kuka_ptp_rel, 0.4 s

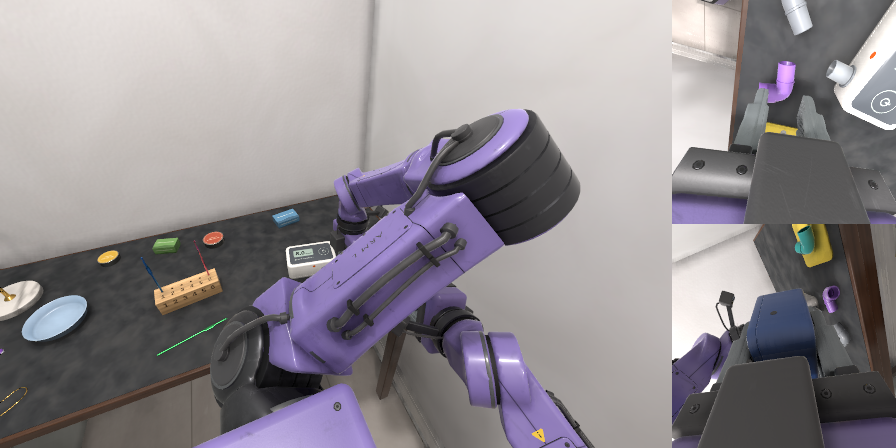R joints 64 -9 103 97 28 55 -72, 336 335 165, 15 89 -42, -22 -39 -89, 54. L joints 134 -10 -62 124 73 -69 112, 284 493 76, -6 -7 -100, -8 100 -6, 33. Torso joints 659. Camera 83 80 586, 29 72 -63, 93 -38 0

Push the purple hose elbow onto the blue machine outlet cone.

R: GRIP(44.2)
L: PTP_REL {A1 -0.09, A2 -0.32, A3 -0.08, A4 0.28, A5 0.04, A6 0.24, A7 0.87}
